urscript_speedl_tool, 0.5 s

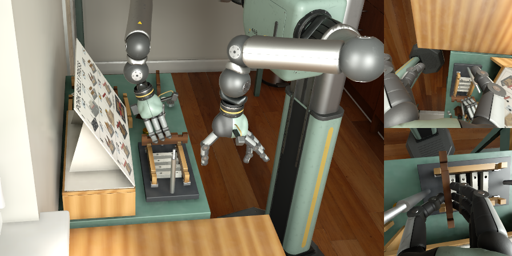R -40 981 1449, 36 93 -5, 13 -11 -99, 9, tips 0 -14 145, 23 12 147, 0 12 146, -23 12 147. L 142 855 1163, 0 100 0, -99 0 -17, 96, tips 0 58 145, 23 -102 129, 0 -56 147, -23 -102 129. Base. Camera 1078, 3 55 84, 100 -6 0

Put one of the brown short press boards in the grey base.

speedl(in_tool([-0.008, -0.003, 0.016, -0.01, 0.00, 0.00]), a=5) # right
rq_move(255) # right
set_thumb([0.000, 0.000, 0.000]) # right
set_index([0.000, 0.000, 0.000]) # right
set_middle([0.000, 0.000, 0.000]) # right
set_ring([0.000, 0.000, 0.000]) # right
speedl(in_tool([0.000, 0.000, 0.000, 0.00, 0.00, 0.00]), a=5) # left
rq_move(60) # left
set_thumb([0.000, 0.000, 0.000]) # left
set_index([0.000, 0.000, 0.000]) # left
set_middle([0.000, 0.000, 0.000]) # left
set_ring([0.000, 0.000, 0.000]) # left
set_base([0.000, 0.000, 0.000])
